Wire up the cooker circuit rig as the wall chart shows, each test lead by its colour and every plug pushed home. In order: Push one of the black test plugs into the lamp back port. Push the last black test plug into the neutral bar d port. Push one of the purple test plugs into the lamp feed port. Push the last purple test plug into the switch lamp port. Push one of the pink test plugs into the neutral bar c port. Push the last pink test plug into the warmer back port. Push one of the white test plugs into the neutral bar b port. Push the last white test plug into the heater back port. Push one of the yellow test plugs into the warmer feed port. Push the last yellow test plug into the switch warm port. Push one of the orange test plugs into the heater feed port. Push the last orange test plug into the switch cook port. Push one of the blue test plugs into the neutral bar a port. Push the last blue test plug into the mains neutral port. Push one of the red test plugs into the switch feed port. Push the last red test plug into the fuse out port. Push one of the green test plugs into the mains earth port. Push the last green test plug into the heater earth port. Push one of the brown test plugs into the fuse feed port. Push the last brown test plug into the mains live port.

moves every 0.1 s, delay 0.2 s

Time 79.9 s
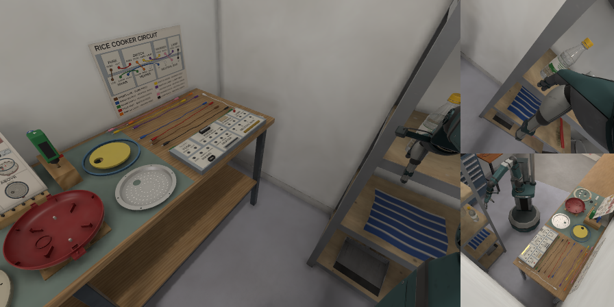C541 R623605355499600501565500576096t515488623i521606624m504606625e552536263

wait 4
Re501495501
hold
R500501500e501492502
Re501492502
Re502490502
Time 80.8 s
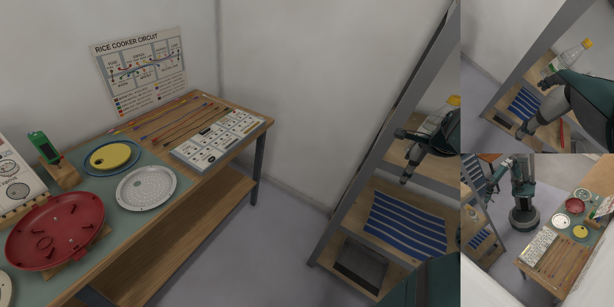C541 R623607355499600501565500576096t515488623i521606624m504606625e553536263

Re502490502
Re502489502
Re502488503
Re503487503
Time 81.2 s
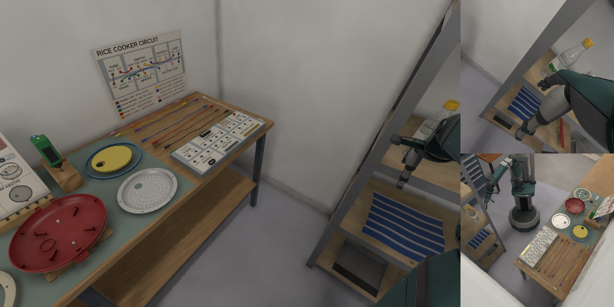C541 R623612355499600501565500576096t515488623i521606624m504606625e553536264

Re503486504
Re504485504
Re504484505
Re504483505
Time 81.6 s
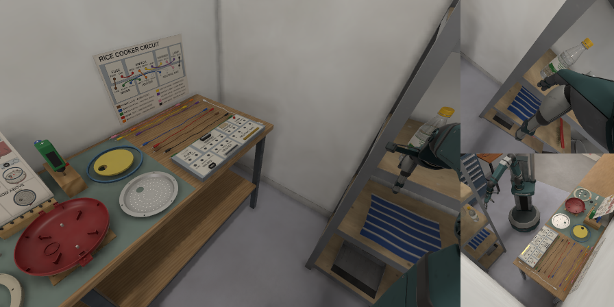C541 R623618354499600501565500576096t515488623i521606624m504606625e554536266

Re505483506
Re505482506
Re506482507
R500501500e506481508
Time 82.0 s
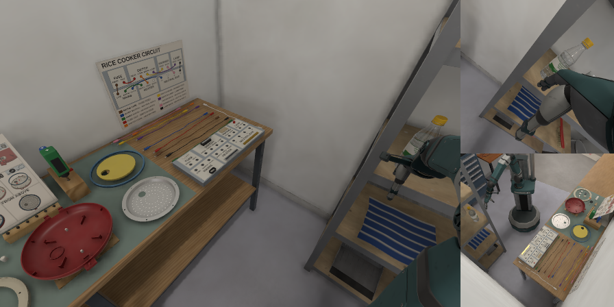C541 R623626355499600501565500576096t515488623i521606624m504606625e556537268

Re507481508
Re507481508
Re507481508
Re508482509
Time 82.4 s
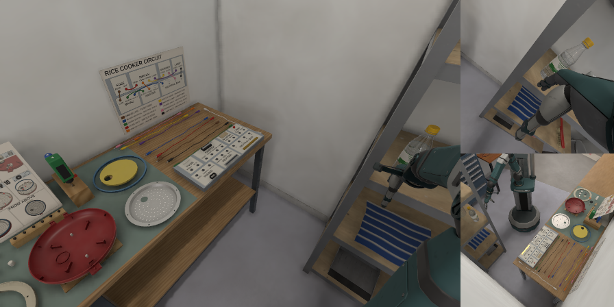C541 R623635355499600501565500576096t515488623i521606624m504606625e559538271

Re508482509
Re508482510
Re508482510
Re509483510
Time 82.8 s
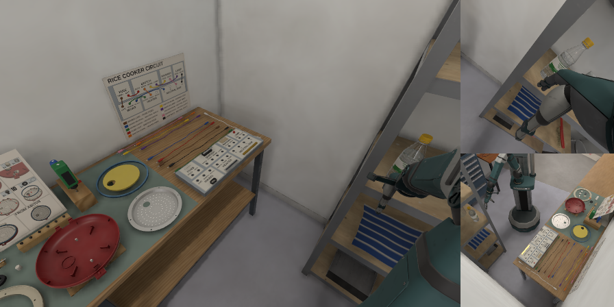C541 R623644355499600501565500576096t515488623i521606624m504606625e562539275

Re509484510
Re509484511
Re509484511
Re509485511
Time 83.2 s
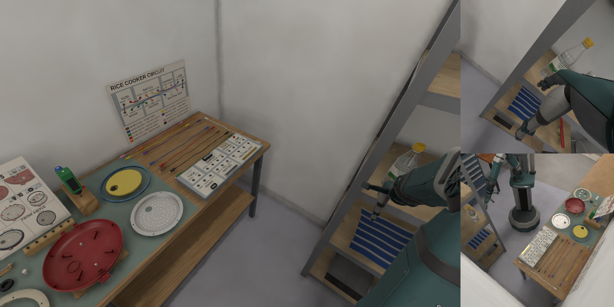C541 R623653355499600501565500576096t515488623i521606624m504606625e566541280

Re509486511
Re509486511
Re510486512
Re510486512
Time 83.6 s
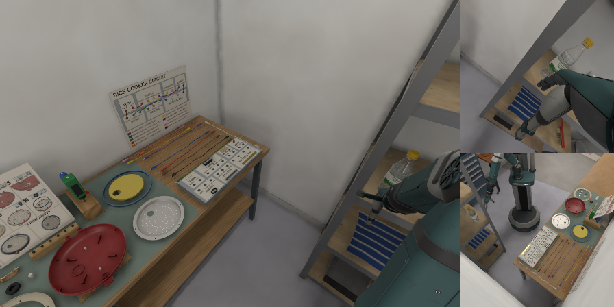C541 R623662355499600500565500576096t515488623i521606624m504606625e570544284

Re510487512
Re510488512
R500499500e510488512
Re510488512
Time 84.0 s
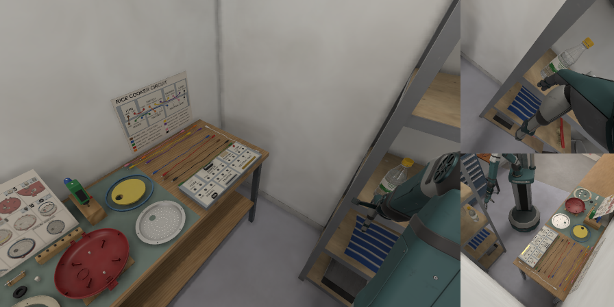C541 R623671355499600500565500576096t515488623i521606624m504606625e574548289

Re510489512
Re510490512
Re510491512
Re510491512
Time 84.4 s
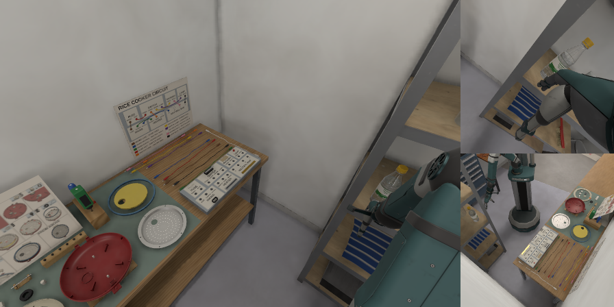C541 R623680355499600500565500576096t515488623i521606624m504606625e578552294

Re510491512
Re510492512
Re509493511
Re507494509
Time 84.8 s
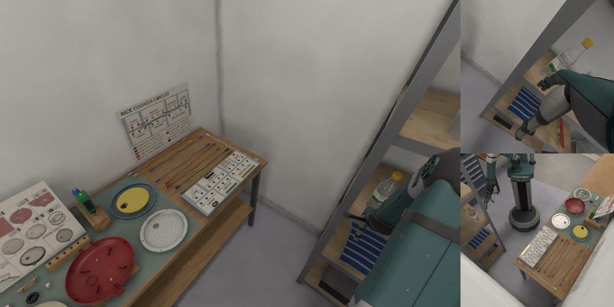C541 R623689355499600500565500576096t515488623i521606624m504606625e583558300

Re506495507
Re506496507
R500499500e505496506
Re505496505
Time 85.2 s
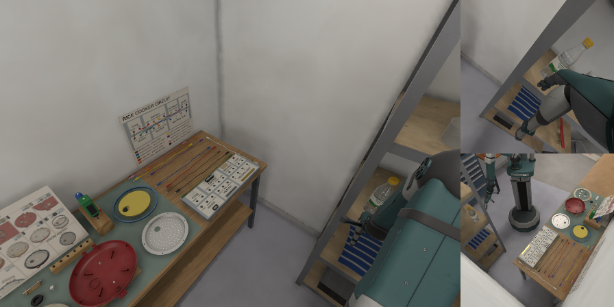C541 R623696355499600501565500576096t515488623i521606624m504606625e585562303

Re504497505
Re504497504
R500499500
Re502498502
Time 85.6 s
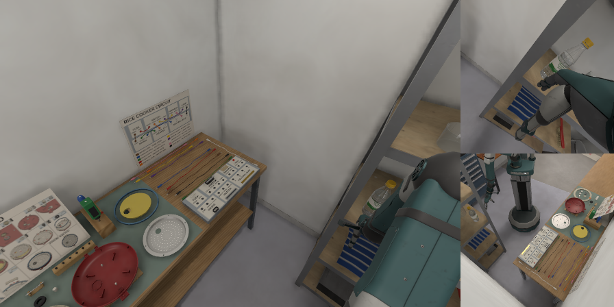C541 R623700355499600501565500576096t515488623i521606624m504606625e587565305

hold
Re502498502
hold
hold
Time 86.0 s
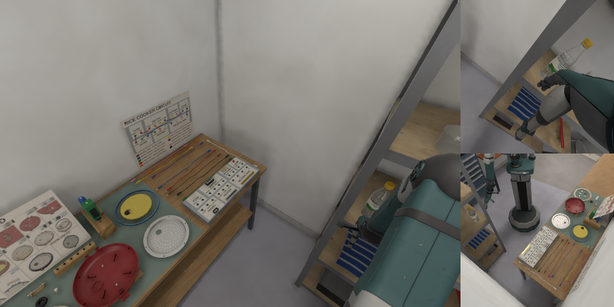C541 R623702355499600501565500576096t515488623i521606624m504606625e588567306

hold
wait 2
Ri498500500m500487500
Ri496500500m500461491
Ri495500500m501444468
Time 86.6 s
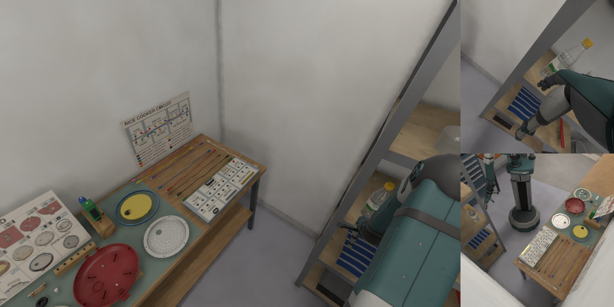C541 R623702355499600501565500576096t515488623i521606624m504606625e588567306

Rm502453454
Ri498500500m502476460
hold
Rm500499492
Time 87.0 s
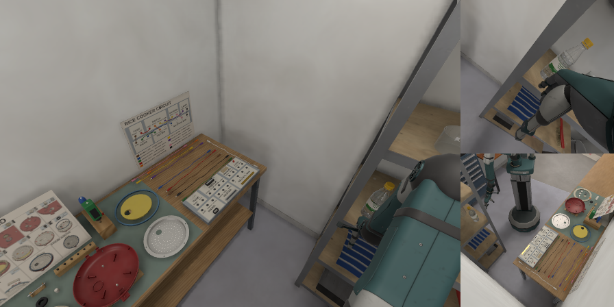C541 R623702355499600501565500576072t515488623i516604624m505546588e588567306

hold
Rm500500499 B502500503
B509500516
B518501535
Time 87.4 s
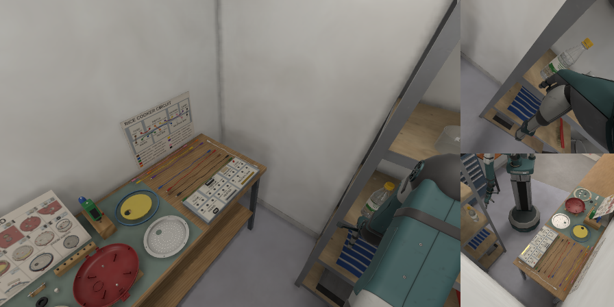C541 R623702355499600501565500576072t515488623i516605624m506543574e588567306

R499501502 B526501549
B528501552
B524501544
R500499499 B514500529
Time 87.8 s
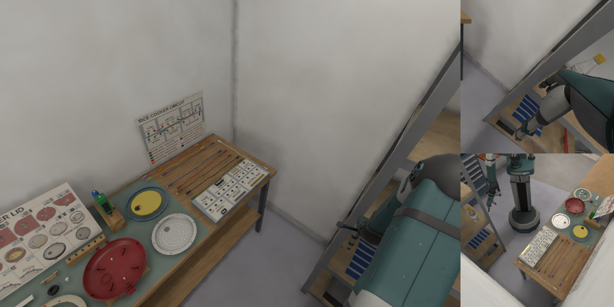C541 R623702355499600501565500576072t515488623i516605624m506543574e587567308

B508500510
R501499498 B512500500
B524500498
B537500498
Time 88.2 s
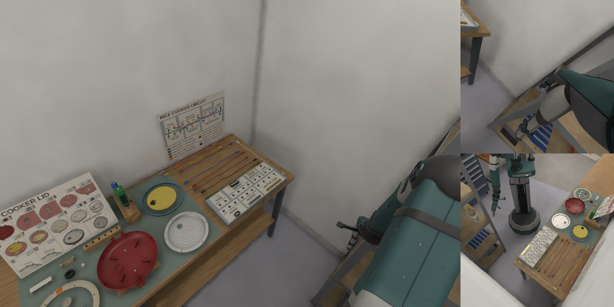C541 R623702355499600501565500576072t515488623i516605624m506543574e588567308

B548500499
R500500501 B556500499
B562500499
B566500499
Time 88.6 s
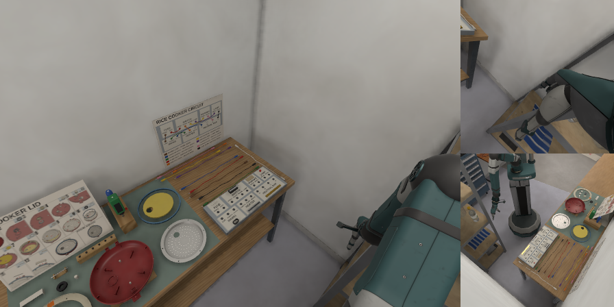C541 R623702355499600501565500576072t515488623i516605624m506543574e588567309

B566500499
B563500499
B557500499
B549500499
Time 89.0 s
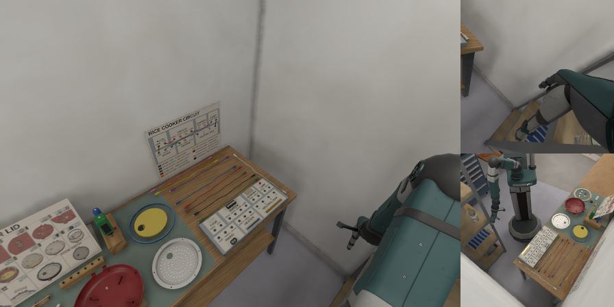C542 R623702354499600500565500576072t515488623i516605624m506543574e588567309

B539500499
B527500499
B514500500
B505500504
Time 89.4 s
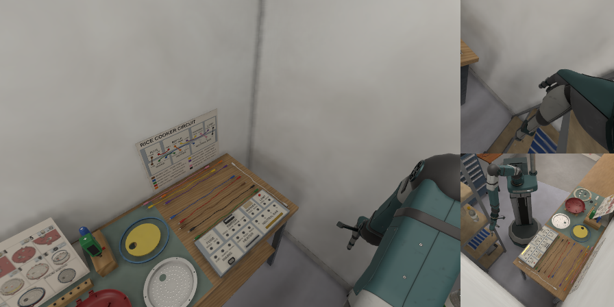C542 R623702354499600500565500576072t515488623i516605624m506543574e588567306

B504500514
B508500527
R499501502 B513501540
B517501550
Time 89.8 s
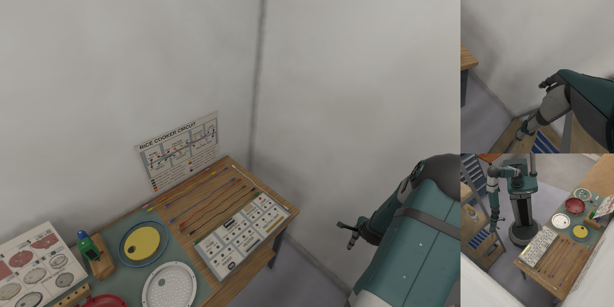C541 R623702355499600501565500576072t515488623i516605624m506543574e587567308

R499500500 B521501559
B524501567
R499500501 B526502575
B527502579
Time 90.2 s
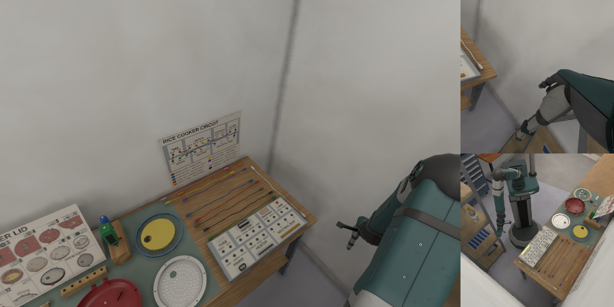C541 R623702355499600501565500576072t515488623i516605624m506543574e586567309

B528502580
B528502579
B527502578
R500500501 B525502573
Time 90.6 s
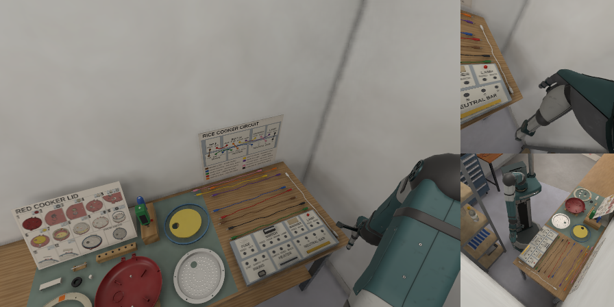C541 R623702355499600501565500576072t515488623i516605624m506543574e586567309

B523502566
B520501557
R500499499 B517501547
B513501536
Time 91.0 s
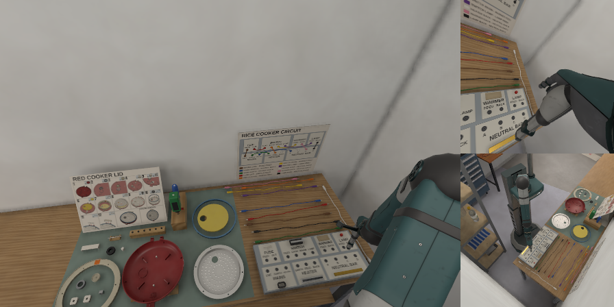C541 R623702355499600501565500576072t515488623i516605624m506543574e587567308

R500500499 B509501525
R500500499 B504500512
R501500499
hold
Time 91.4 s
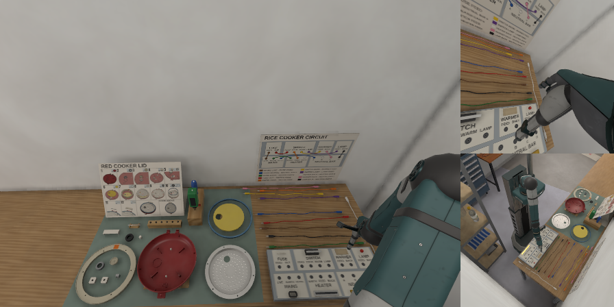C541 R623702354499600500565500576072t515488623i516605624m506543574e588567306

hold
hold
R488508505500497500500t500503501i500497501
R476516509499493499500t500512501i499489501
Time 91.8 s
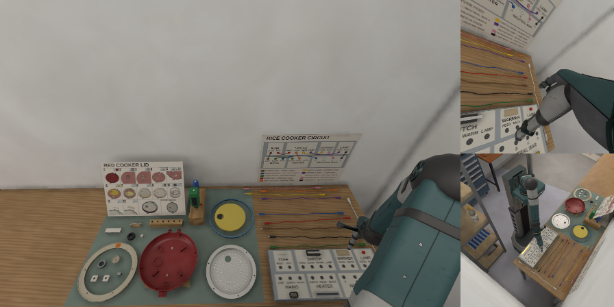C541 R623702355499600501565500576072t515488623i516605624m506543574e588567306

R464524514499489499500t500511501i499489501
R457528518499487498500t500512500i500487497
R454530519499486498500t500509496i500488489
R453530519499486498500t500511490i501486483
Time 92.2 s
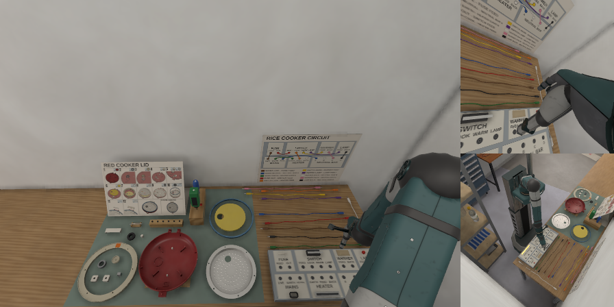C541 R612709359501600499556500583055t515499624i515594625m506543574e585573314

R453530519500486499500t501512483i501489486
R453529520500486499500t500509486i501490493
R452529520500486498500t500511491i501490498
R452530519500486498500t501511497i501495500
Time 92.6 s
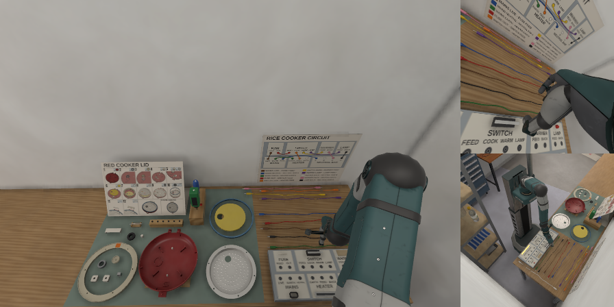C541 R594722366504600499538500593032t516513612i516577608m506543574e577584326

R452530519500486498500t502510499i501495500
R452530519499486499500t500501499i500498499
R454528518500487499500t500504498i501491497m500500498
R459525515500488499500t500499500i500498500m500501500
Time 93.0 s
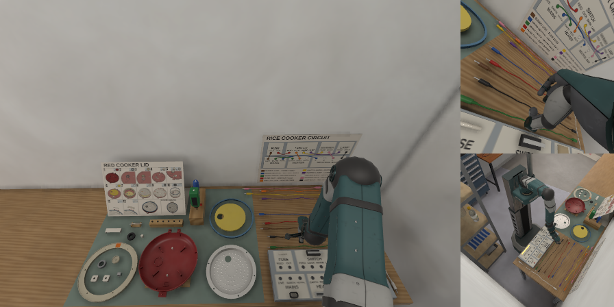C541 R575735374507600499517500598016t517525607i517569608m506543574e565596334

R469518511500491499500t500502501i500499501m500500501
R480512508500494499500t500500501i500500501m500500501
R490505504t501508497i502492496m500500498
R495502501t501502500i500501500m500501500
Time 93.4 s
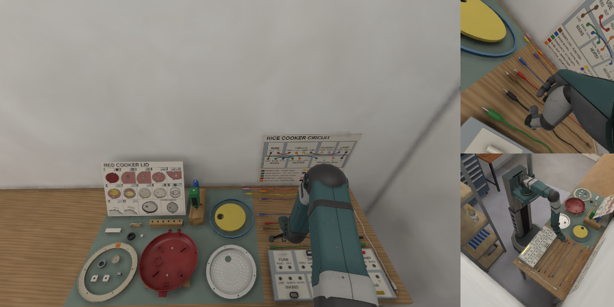C541 R561744380509600499503501600014t517526607i517566608m506544574e557604338

Rm500500501
Rt500498501i499505502
hold
hold
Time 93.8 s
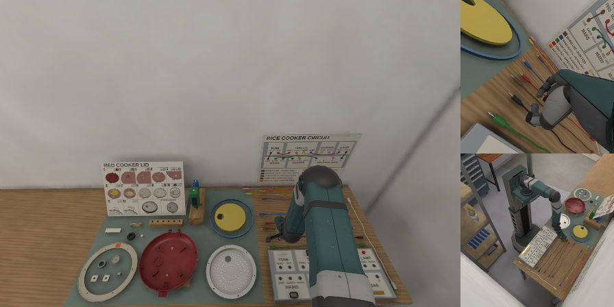C541 R559745381509600499501501600011t518529606i518565607m506544574e556605338

R493509500500500501500
R487519500500499501500
R486525499500498501500
R489524500
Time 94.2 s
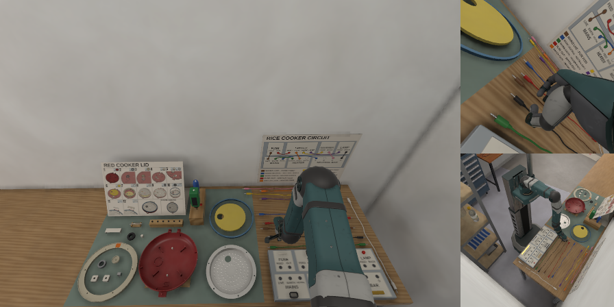C541 R556749381508600499500501600012t518528606i518566607m506544575e554609339

R494521499
R498517499
R499512500
R499507501
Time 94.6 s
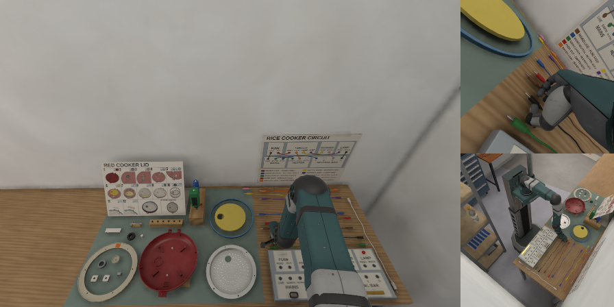C541 R554758380507600499499501600012t518528606i518566607m506544575e553617340

R499504499
R500503499500500500500
Ri499501502
R500503499t500499501
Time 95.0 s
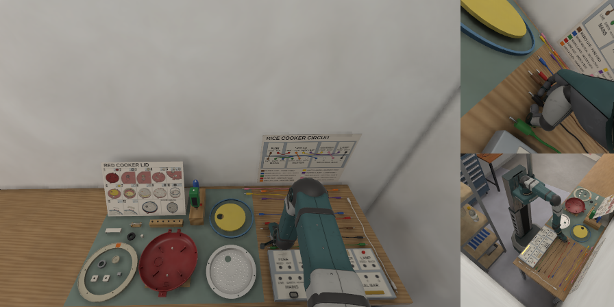C541 R553759381507600500499500600011t517528606i518566606m506544575e553619340

hold
R501500499
R501497499t500504501i500497502
R502496499i500496501
